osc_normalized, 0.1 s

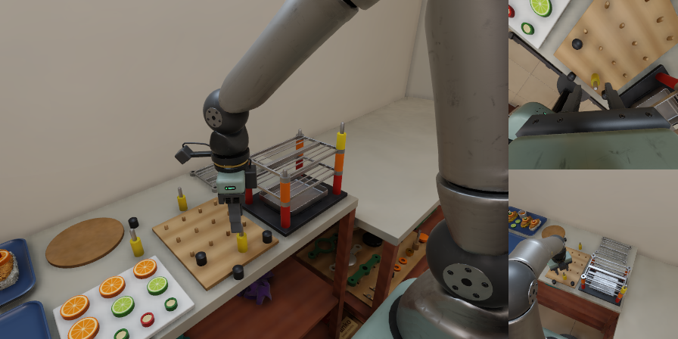R 408 115 99, 0 0 -100, 76 -65 0, 44. Base. Camera 0 391 471, 69 -55 -47, -65 -76 -5

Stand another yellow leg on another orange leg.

[-0.001, -0.013, -0.016, 0.000, 0.000, 0.000, 0.20, 0.000, 0.000, 0.000]
